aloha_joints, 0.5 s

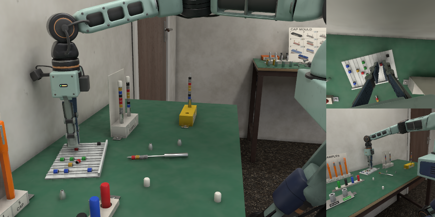R joints 25 83 71 64 105 -76 -161, 663 47 39, 0 -1 -100, 29 -96 1, 14. Torso joints 345. Base. Camera 298 717 340, 18 -94 -29, -98 -18 0
[0.444, 1.442, 1.233, 1.125, 1.835, -1.333, -2.807, 0.10, 0.345, 0.000, 0.000, 0.000]

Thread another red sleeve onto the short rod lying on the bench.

[0.442, 1.452, 1.225, 1.124, 1.825, -1.317, -2.794, 0.10, 0.345, 0.000, 0.000, 0.000]
